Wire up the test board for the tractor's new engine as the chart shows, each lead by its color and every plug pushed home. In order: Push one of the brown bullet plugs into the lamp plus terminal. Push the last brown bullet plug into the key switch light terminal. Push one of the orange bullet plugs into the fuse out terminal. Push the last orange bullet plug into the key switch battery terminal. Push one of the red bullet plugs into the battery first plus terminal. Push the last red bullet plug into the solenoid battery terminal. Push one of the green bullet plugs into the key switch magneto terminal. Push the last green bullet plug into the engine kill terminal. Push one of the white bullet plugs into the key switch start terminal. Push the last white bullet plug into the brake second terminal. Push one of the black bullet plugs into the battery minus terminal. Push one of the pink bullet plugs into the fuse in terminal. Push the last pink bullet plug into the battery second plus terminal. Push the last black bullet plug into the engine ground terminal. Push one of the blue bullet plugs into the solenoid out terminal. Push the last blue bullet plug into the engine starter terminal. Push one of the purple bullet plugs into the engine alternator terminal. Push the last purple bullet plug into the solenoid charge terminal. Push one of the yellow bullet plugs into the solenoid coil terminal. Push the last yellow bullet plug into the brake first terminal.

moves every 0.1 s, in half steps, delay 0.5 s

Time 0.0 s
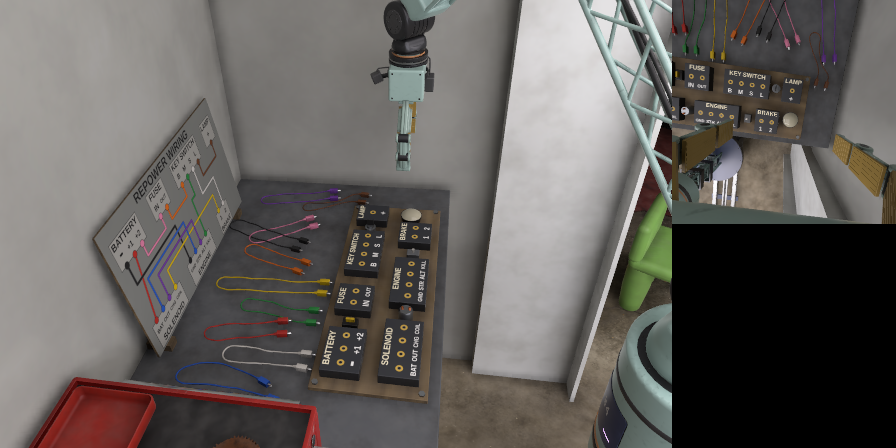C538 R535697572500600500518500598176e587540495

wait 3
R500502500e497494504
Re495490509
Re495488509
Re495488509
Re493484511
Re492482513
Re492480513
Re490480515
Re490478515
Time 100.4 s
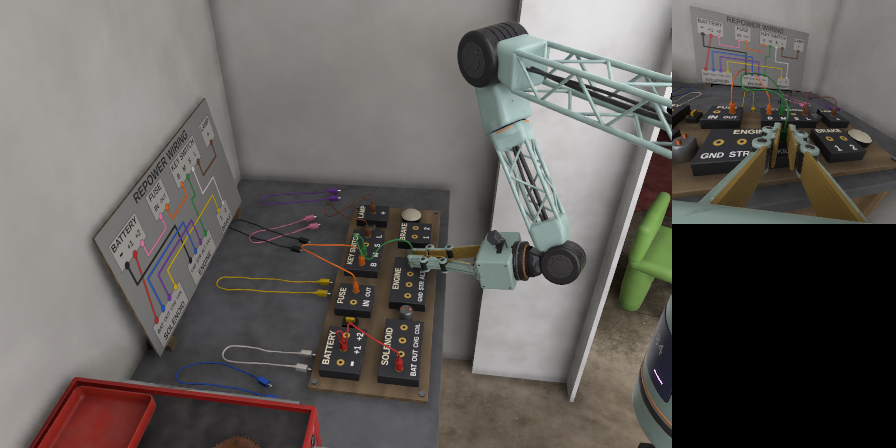C538 R539744522413527541543500590013e578627551

hold
hold
R500500500500500500510
R500500500500500500509
hold
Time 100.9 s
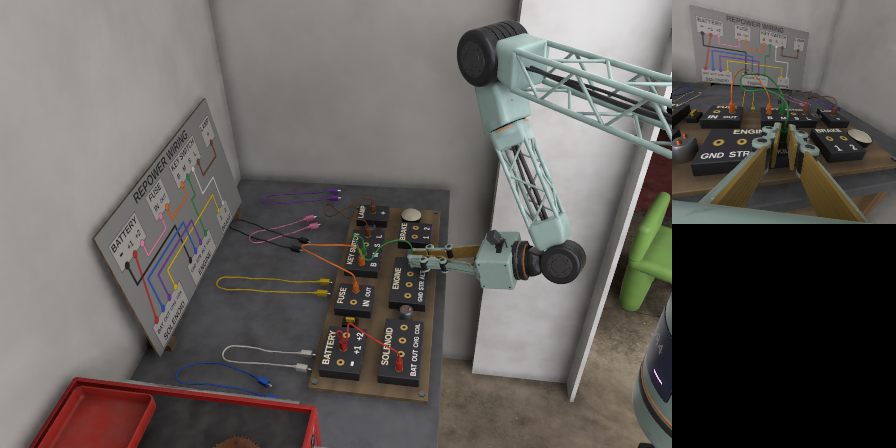C538 R539744522413528542543500590013e578627551

hold
hold
hold
R508496497
R529486486
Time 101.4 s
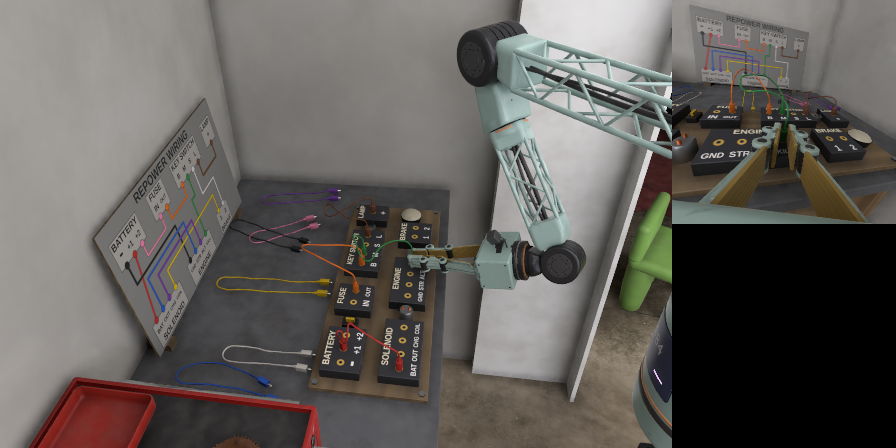C538 R539744522413528542543500590016e578627551

R545464476498500498500
R544426479498498496500
R527406489499496494500
R507416507503494492500
R489432524505492489500
R484440530505490487506
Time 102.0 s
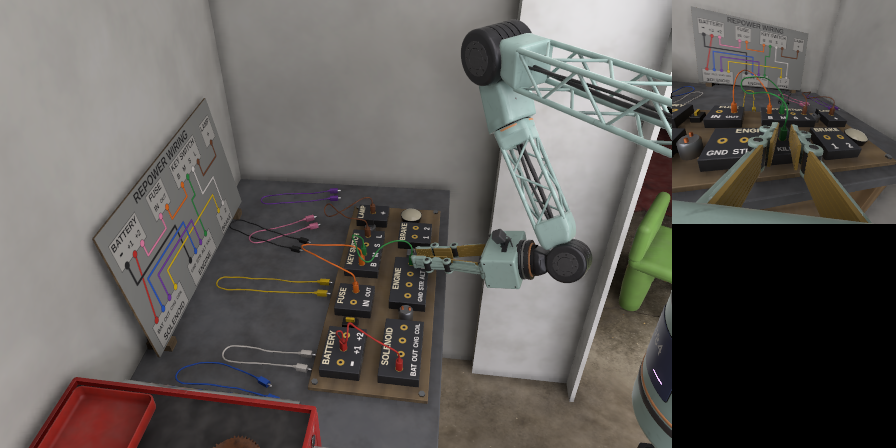C538 R543742521414529542544500590023e581627552

R481448526504490483500
R479454527506490479500
R476458521505490477500
R477462509503490475500
R475466495501488472500
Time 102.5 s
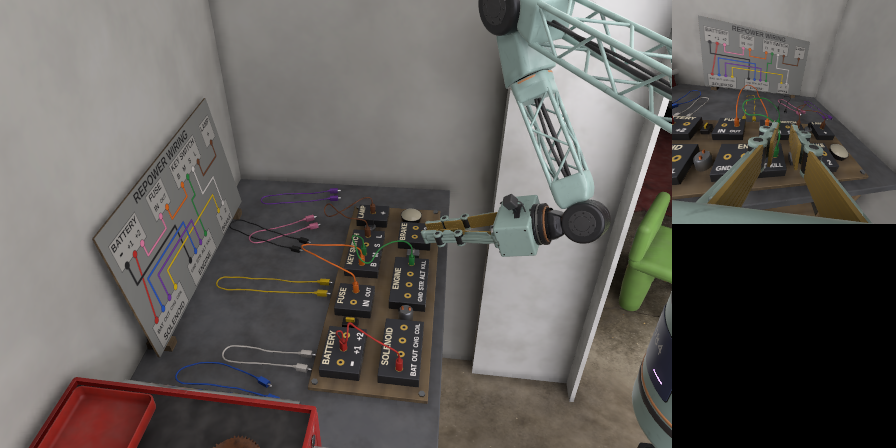C538 R546721522415536539540495592023e588601554

R472468485498488470500
R469470463498488466500
R465474444496486464500
R461480428496484464500
R456486421496482464500
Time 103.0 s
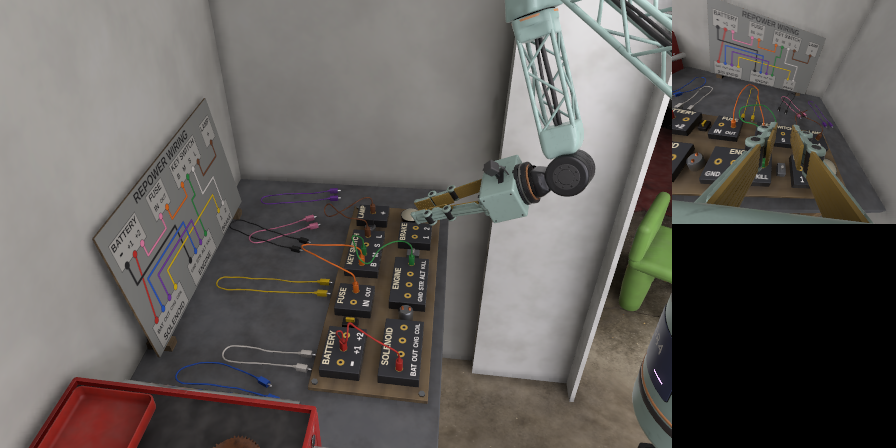C538 R541710526420550533528484595029e587564544

R448492418496482464500
R433496428498484468500
R418498441501486474500
R409500447501486476500
R404502443501488476500
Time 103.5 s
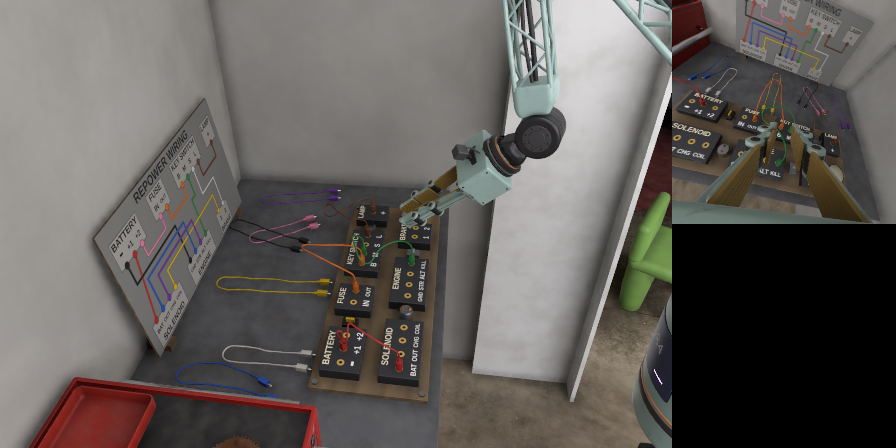C538 R531703513433571521509480598029e576529517

R400502440501490478500
R396504436501492478500
R394504438499494478500
R392504437499498478500
R392510437497504478500
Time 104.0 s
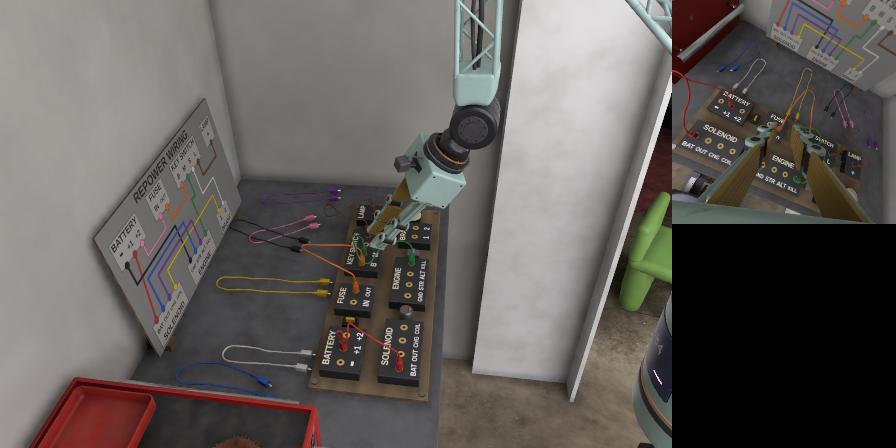C538 R511702495451586513490480598029e559512483

R398516438495510474500
R409528449492518471500
R431544460492524467500
R452560470490528467500
R474574481490530469500
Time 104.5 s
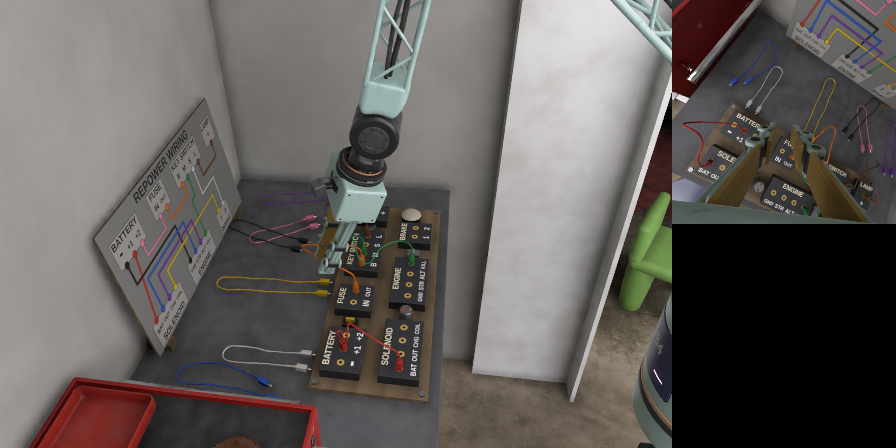C538 R481704478471595510482484597029e544511456

R487582490490530471500
R493592495491526475500
R498602498491522479500
R500594500494518485500
R500574502495510493500
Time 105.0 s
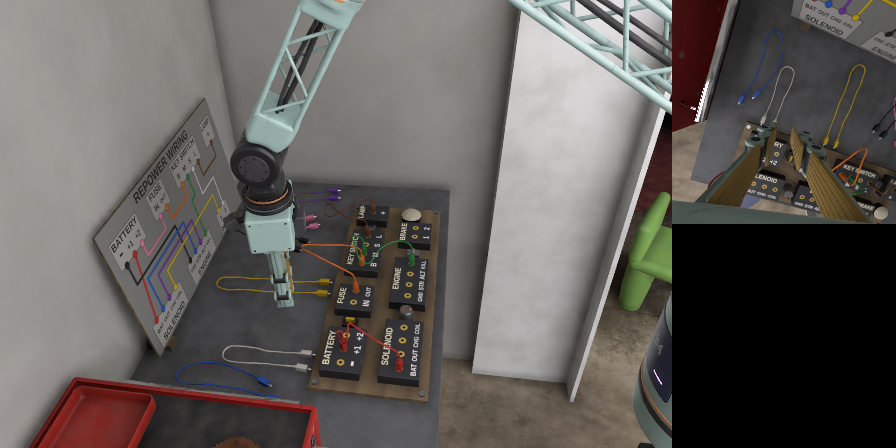C538 R461715466504600505499495600029e525530443

R502544502498504498500
hold
hold
R500498500
hold
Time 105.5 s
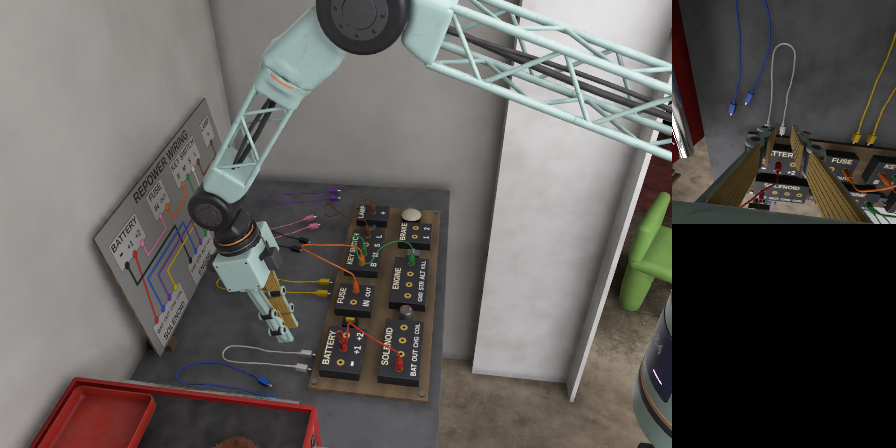C538 R460739464528596495520499598028e508563448

R508506497
R521512493
R527526493500498502500
R527540493500496500500
R522542495500496500500
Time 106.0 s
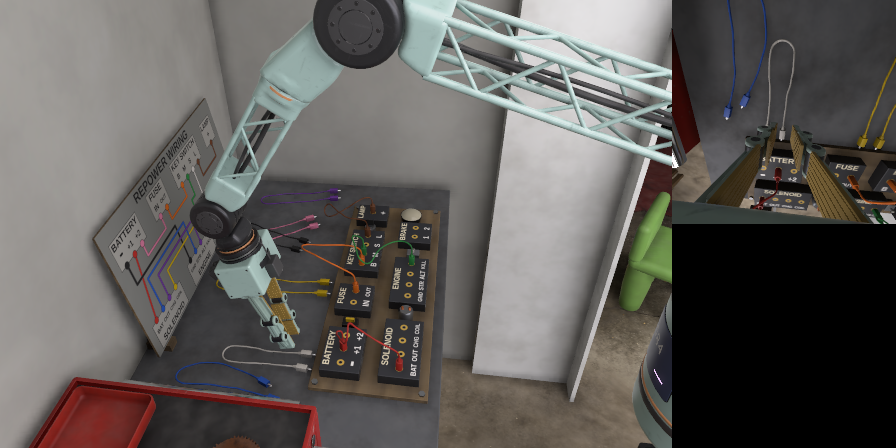C538 R460743464528596494521500598029e507569450

R510536497
R502520500
hold
R500504500
R500504500500500500490
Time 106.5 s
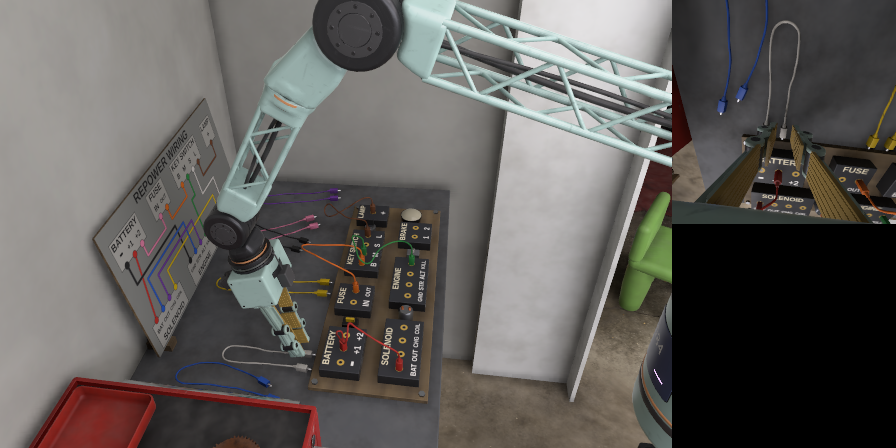C538 R466750463527596495519500598029e506570449

R500504500500500500490
R500504500500500500490
hold
R500502500500500500480
hold
hold
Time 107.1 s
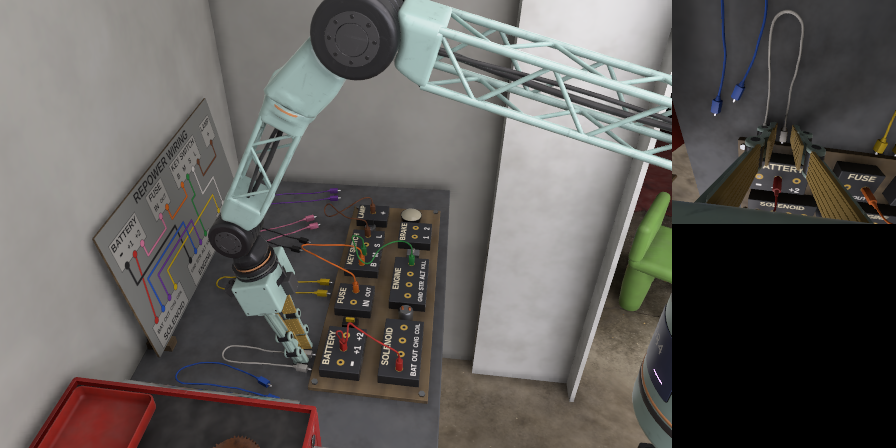C538 R467753463527596495519500598029e505573450

hold
hold
hold
R494482517
R487462540
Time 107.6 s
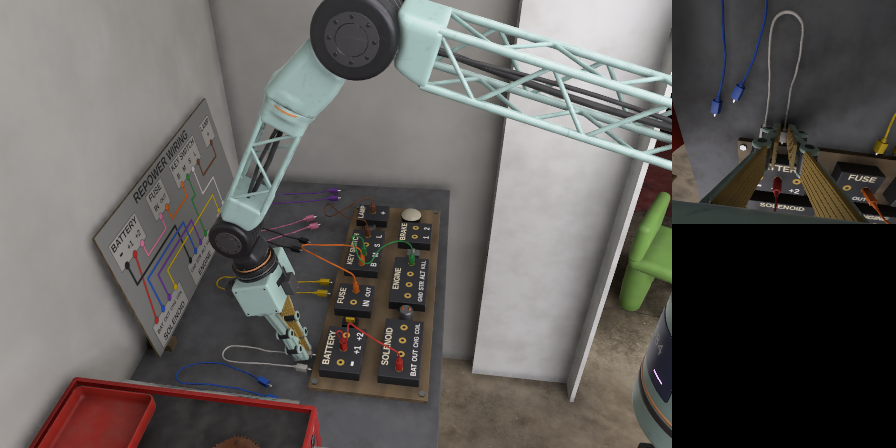C538 R466753463527596495519500598013e505573450

R474448570500500498500
R467450595
R465454611
R468460617500500500500
R472462618
R478464621
R489464622
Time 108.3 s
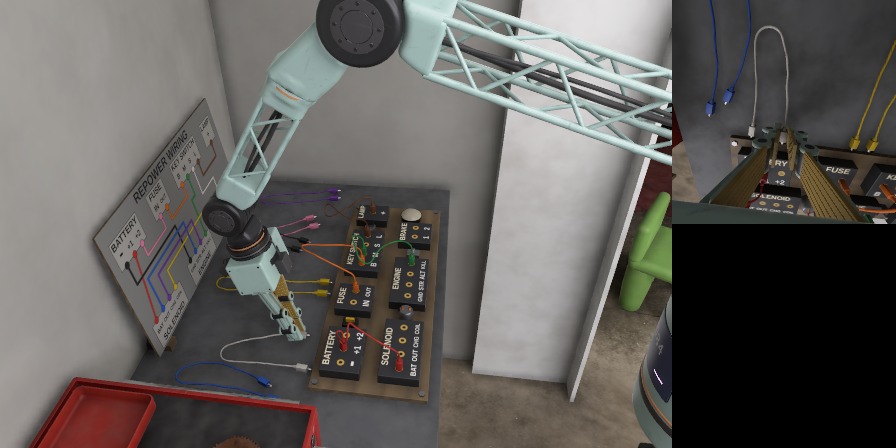C538 R462745474527596495519500598013e507570454

R499466623
R517466621
R532468617504498503500
R551468607509496505500
R565470591513492508500
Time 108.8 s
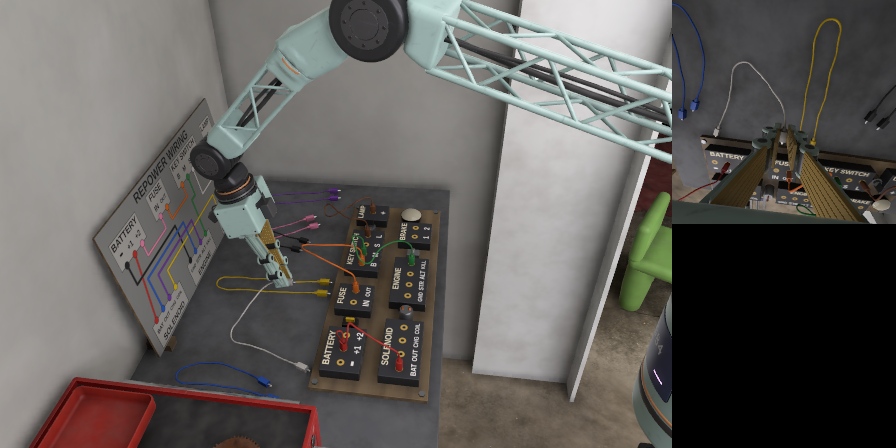C538 R455734505528596493519501598013e512576471

R563476557520488516500
R557484525523484519500
R553490508523482523500
R553494504519482526500
R555494501514484529500
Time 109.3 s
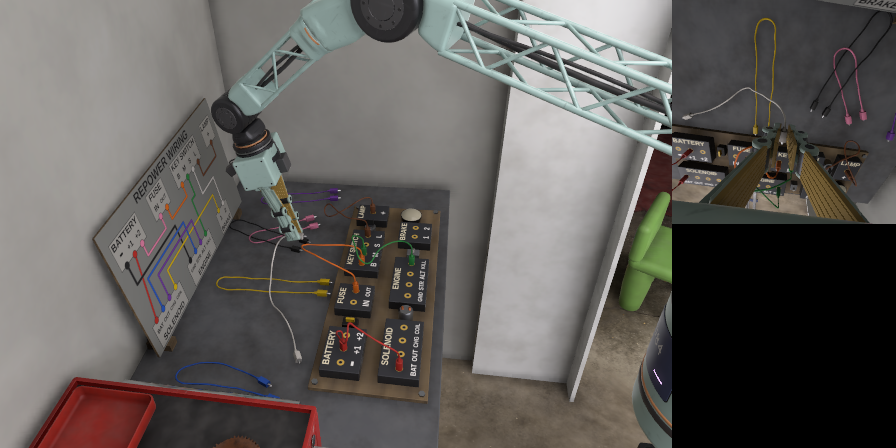C538 R463725536525597496517499598013e521575488

R553494502510486529500
R551496504506486532500
R551498506504488534500
R551496506502490536500
R555498501500494536500
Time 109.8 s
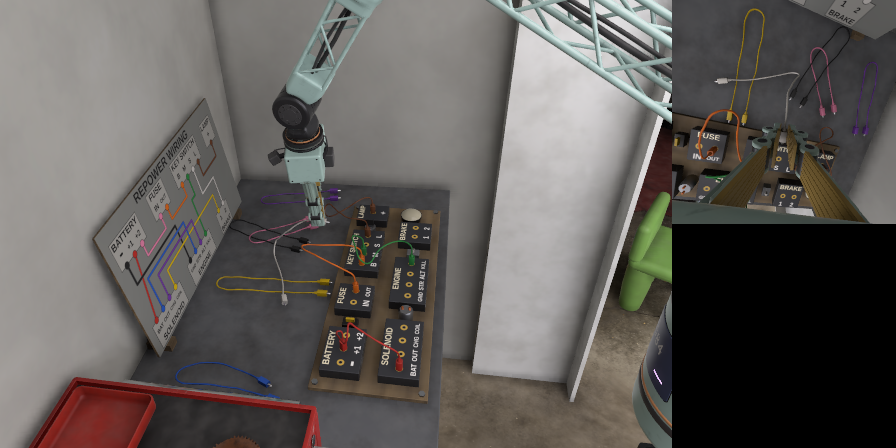C538 R478722542502599517504483598013e534547488

R560504493499496538500
R557498501497498543500
R553500504493500543500
R547504504491500545500
R537510508490500548500
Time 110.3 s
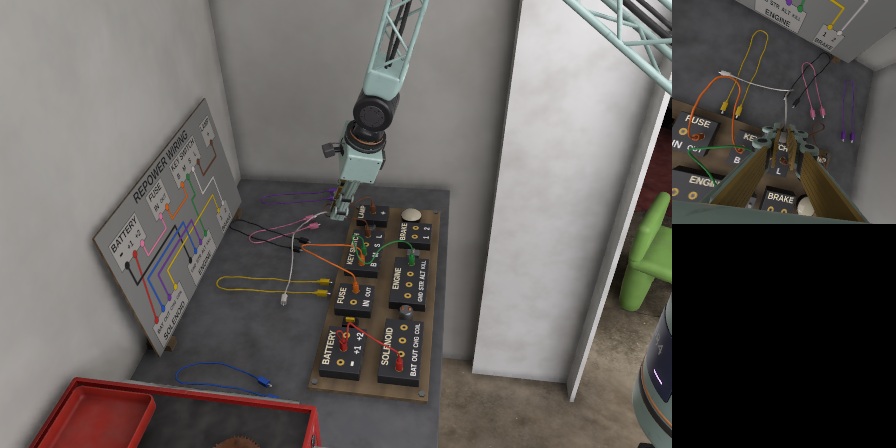C538 R492721544469593521500478598013e550533496

R531516506490502552500
R521520506490502552500
R515524506492504551500
R511532507494504547500
R509540507495502543500
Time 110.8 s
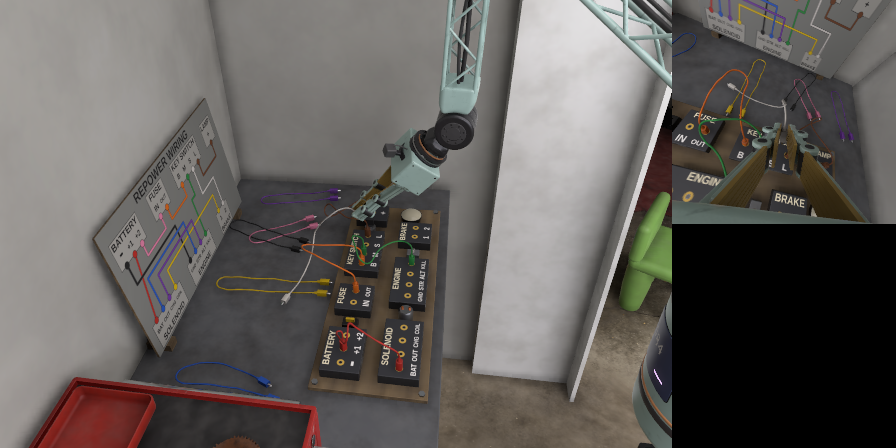C538 R506720544436575519508482598013e566538516

R507546505497502541500
R505550505498504531500
R502550504500504518500
R502536502501502508500
hold
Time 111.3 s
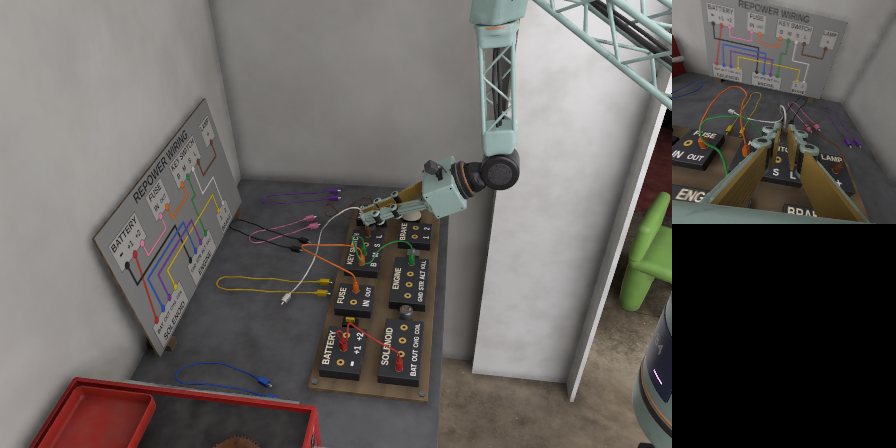C538 R511726544412544517516495599013e577567540

hold
hold
R498502502
hold
hold
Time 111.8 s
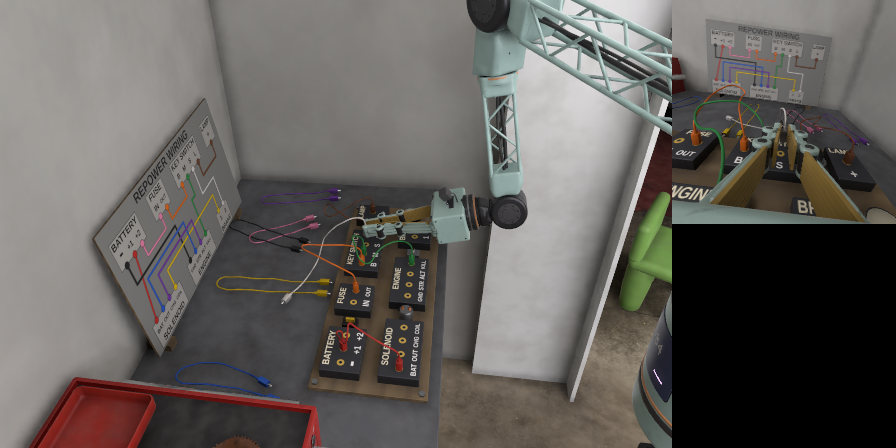C538 R512736545405526518518500598013e581598551

hold
R500502500
hold
hold
hold
R500508500
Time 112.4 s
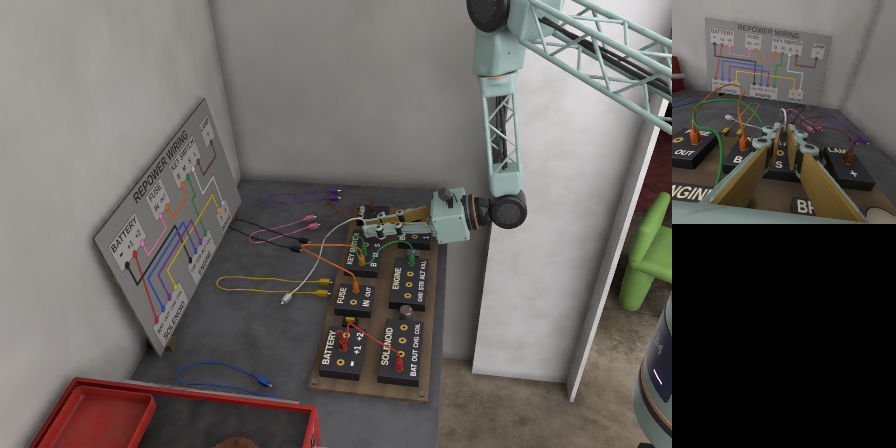C538 R512736545405527518519500598013e581598550

R500516498
R500520498
R500520500
R500516502
R500514500
R500512500
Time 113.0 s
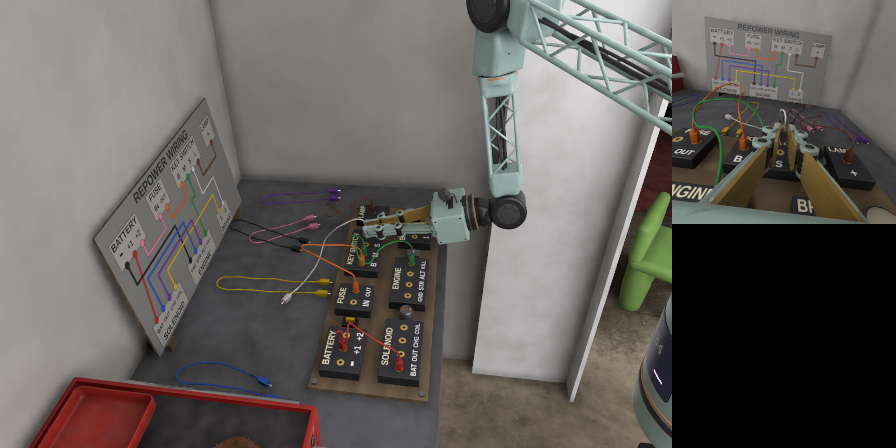C538 R512737545405527518518500598013e581598551

R500512500
R500514500500500498500
R500518500500500496500
R498518500
R498514500
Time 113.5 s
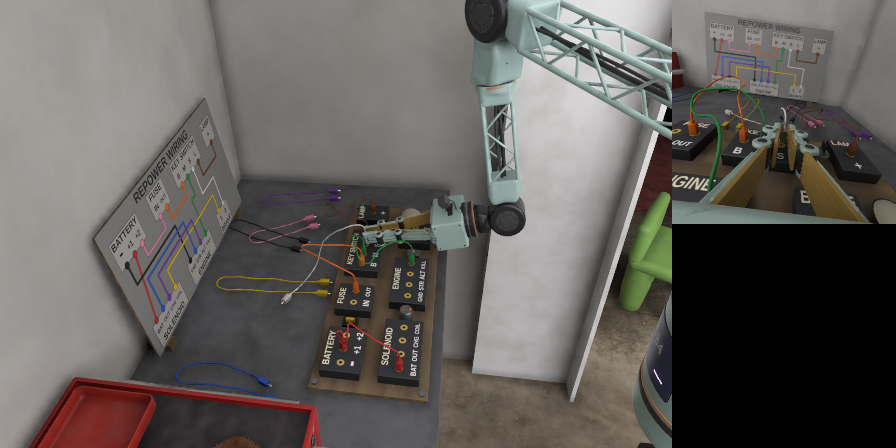C538 R512742545405527518518500598013e580604551

R498512502499500494500
hold
R498508502
R498506500500502496500
hold
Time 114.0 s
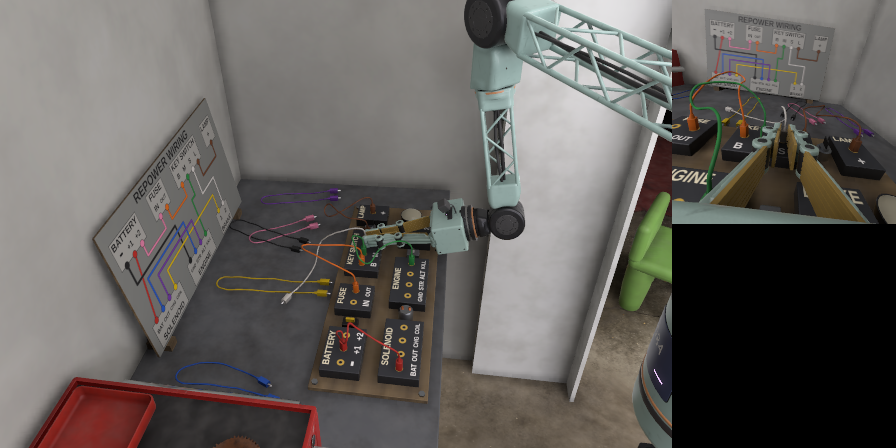C538 R512744544405526517518500598013e580607551

R498506502500500498500
R500506502
hold
R500500500500500500500
hold
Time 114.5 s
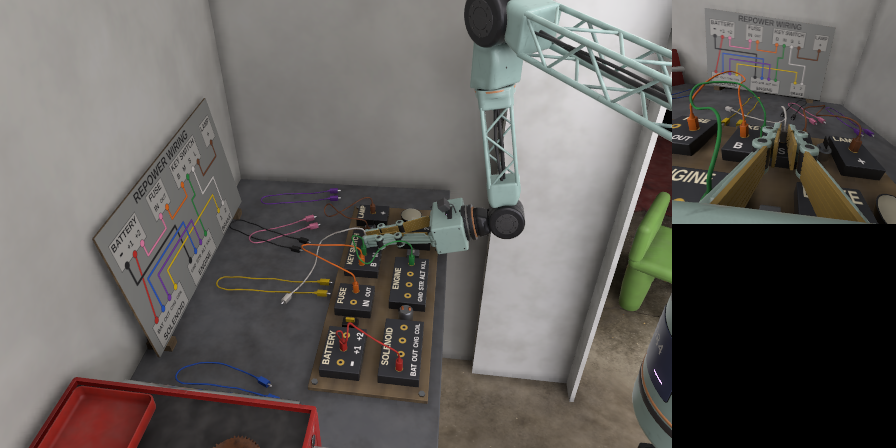C538 R512744544405527518518500598013e580606551

hold
hold
R500500500500500500510
hold
hold
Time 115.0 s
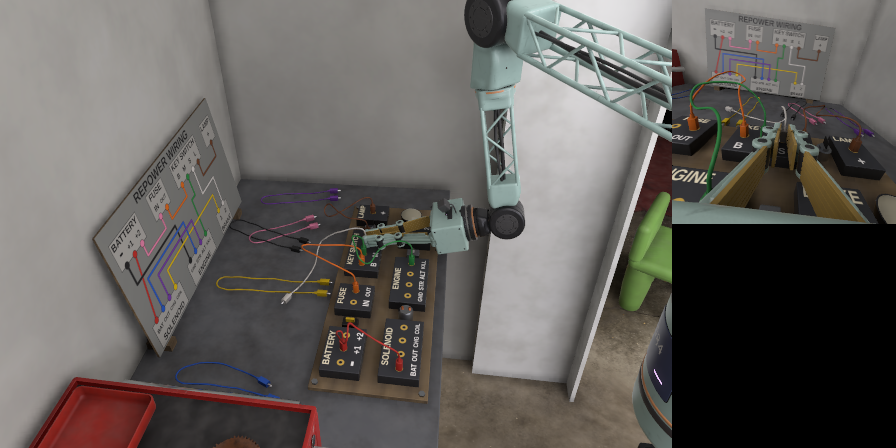C538 R512744545405527517518500598013e581606551

hold
hold
R520492498500502498500
R545480492
R555448489502500498500
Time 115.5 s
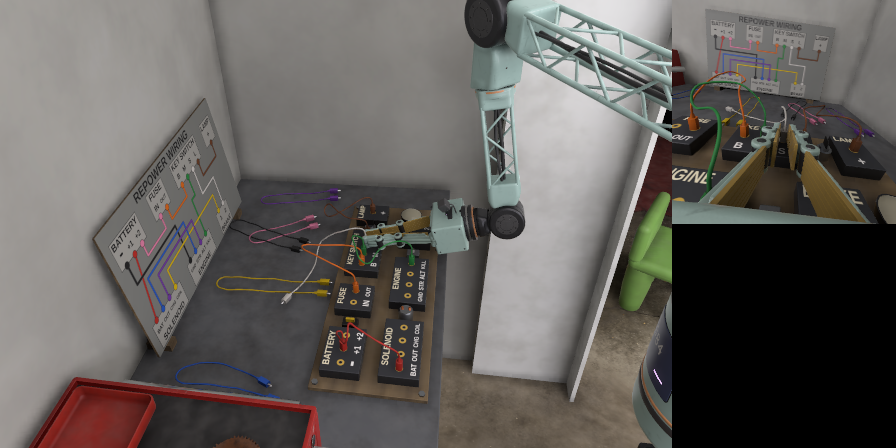C538 R512744544405527517518500598021e581606551

R551416490503498496500
R531406492507496489500
R512414497512496480500
R498424500515496476506
R496432500519496472500
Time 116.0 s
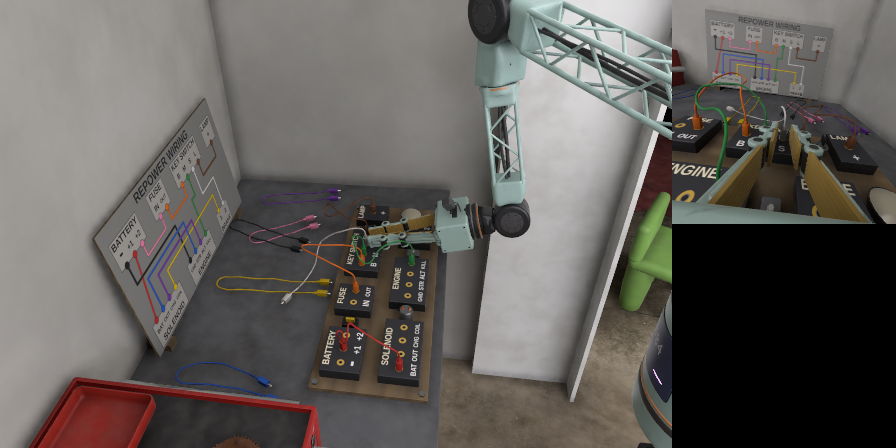C538 R516742544406528518519500598023e584604553

R496442498520496467500
R492450497520494465500
R487454495521494461500
R485460494521494457500
R476466489519496453500
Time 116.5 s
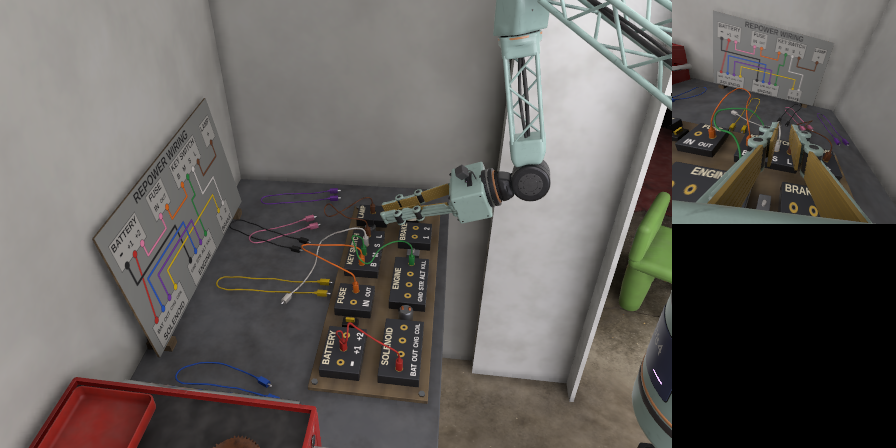C538 R524720542410538520517489598023e589572548

R464472484516498452500
R449476478510500452500
R434486470503504457500
R419492463495510462500
R402498455486520467500
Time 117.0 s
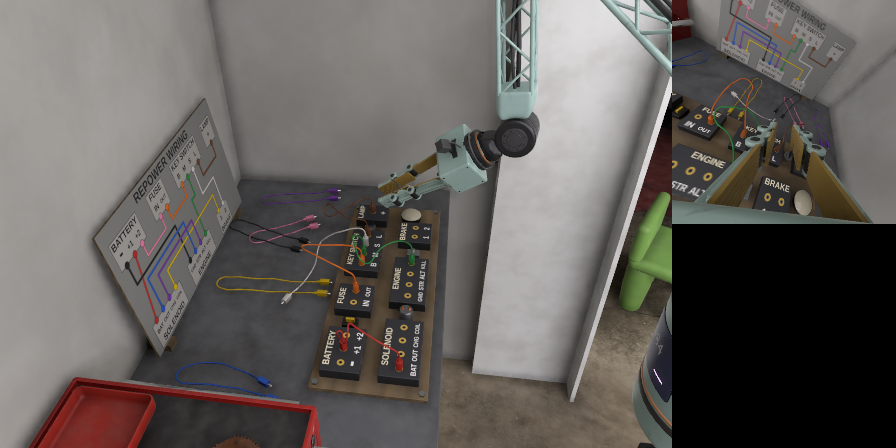C538 R521707541425561525504466594029e581538527

R389500449477528475500
R395502450472534483500
R410504458473538491500
R421504465471542497500
R421508467468550500500
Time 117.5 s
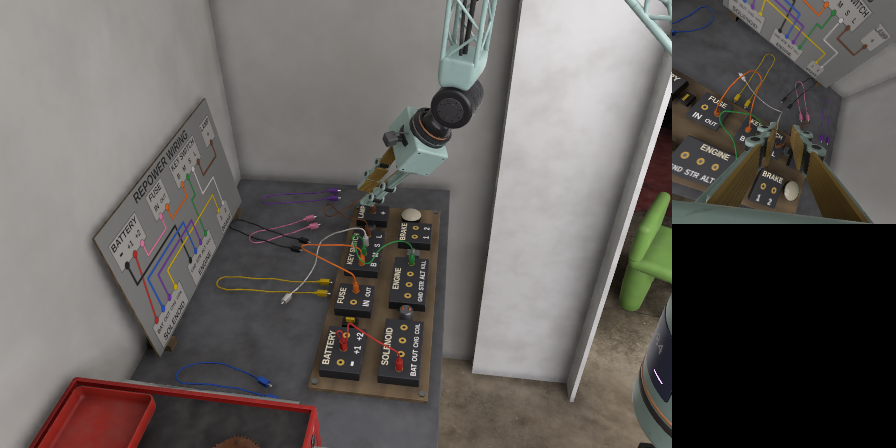C538 R510702536449581529490461591029e565517494

R419510463464558502500
R432516468462566503500
R449520478462568503500
R462528484464568502500
R473534489466568500500
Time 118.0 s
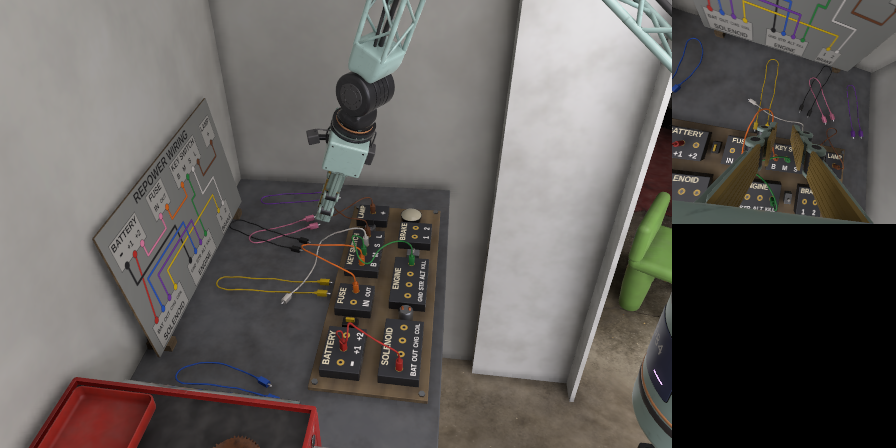C538 R482703523472594518518486597029e550518478

R481540494468570498500
R485544496469572496500
R492550497473572493500
R496556498475572491500
R496562500475572491500
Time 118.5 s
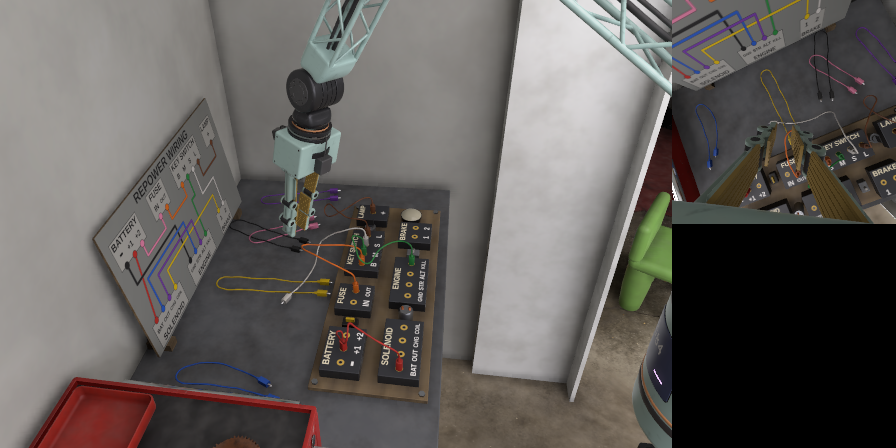C538 R466708515480598500571514569029e541529479

R496568500476572489500
R500574500478570487500
R498576500480562488500
R500568500487542492500
R500552500494524497500
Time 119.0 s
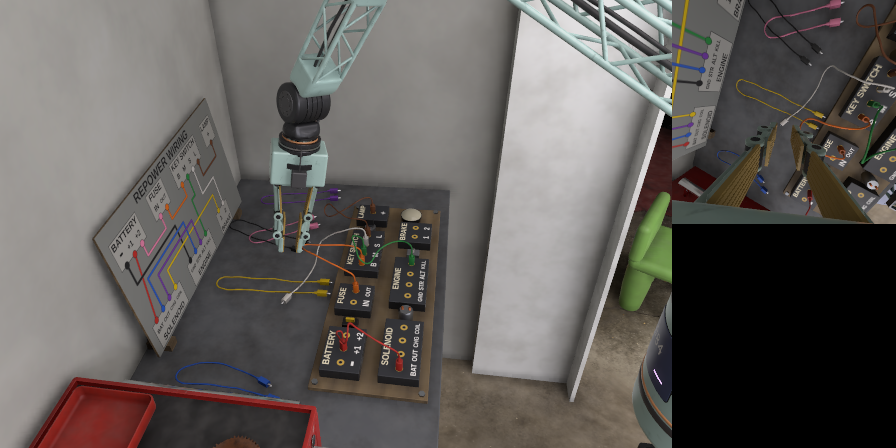C538 R462720514483598487598518503029e535543486

R500526500
R502508502
hold
hold
R500500500500500500500
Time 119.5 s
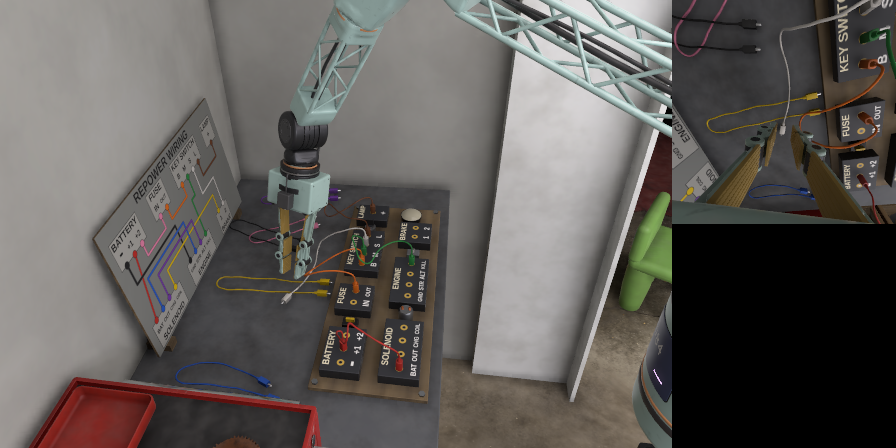C538 R461740514485596478584500446029e530562494

hold
R495506493
R488514483500498500500
R483528478500494500500
R483540478500492500500
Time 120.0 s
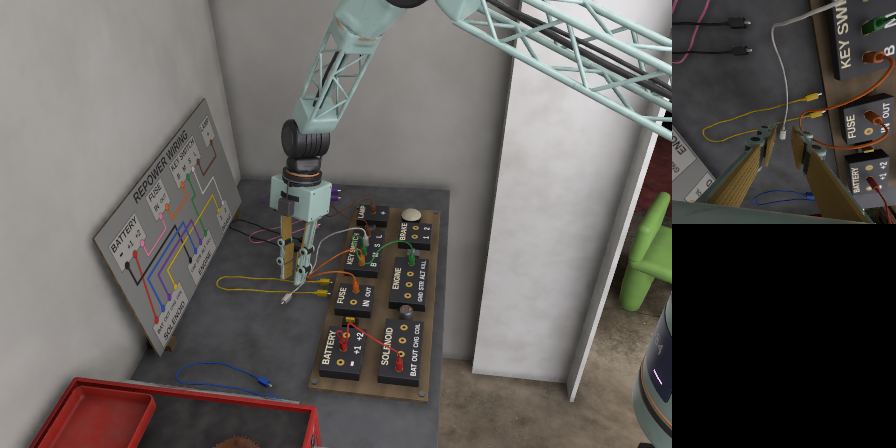C538 R461743514484596477582500442029e530564495

R488542485498492502500
R495534493
R500520500500500502500
hold
R500508500500502500471
hold
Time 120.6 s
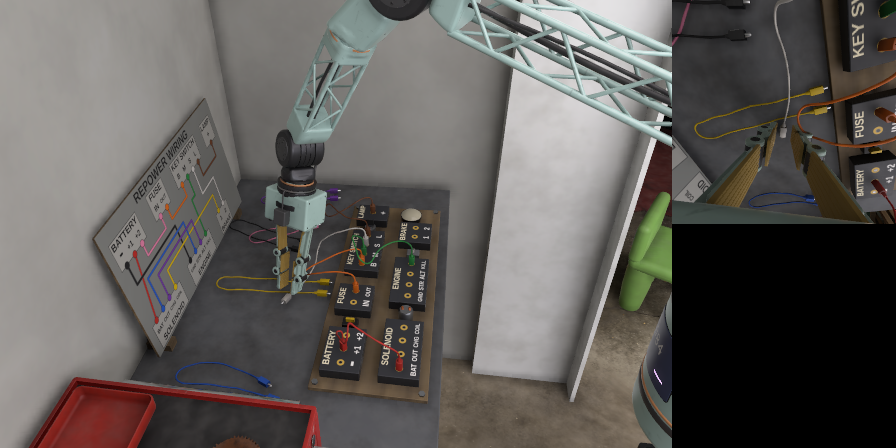C538 R458749510485596477584500445029e526570493

hold
hold
hold
hold
hold
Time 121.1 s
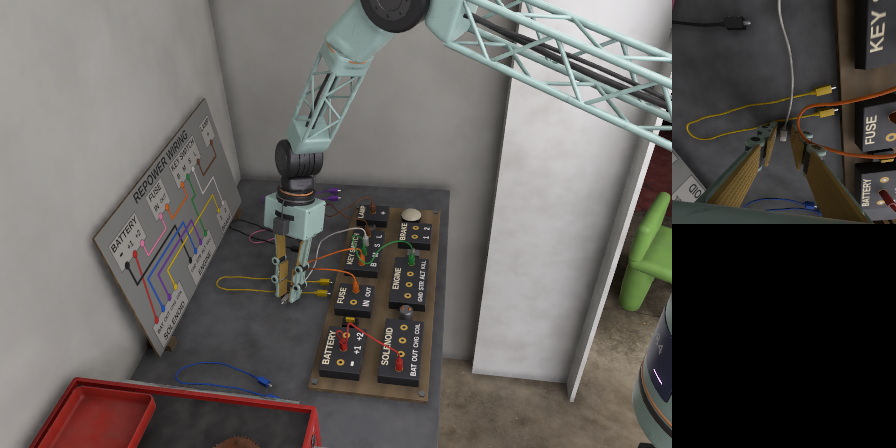C538 R457753509484596476585501447029e525573493

hold
hold
hold
hold
R499480508
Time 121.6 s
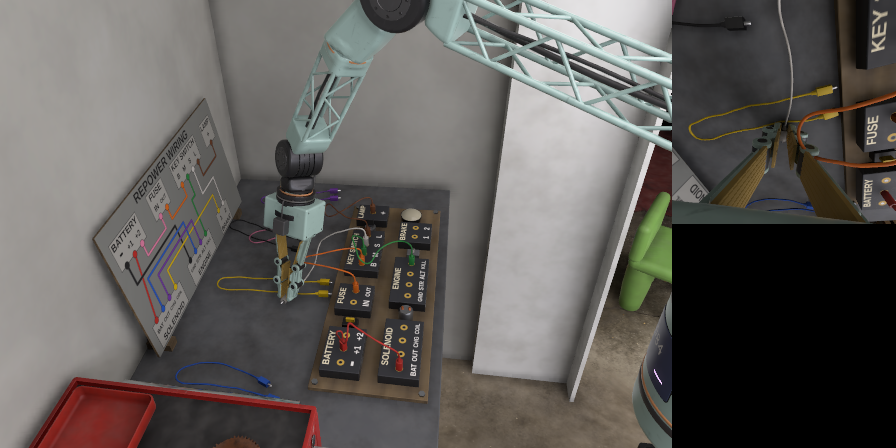C538 R457753509484596476584501446013e525573493

R493452525498500498500
R486422550
R481410573
R490408586
R505414590
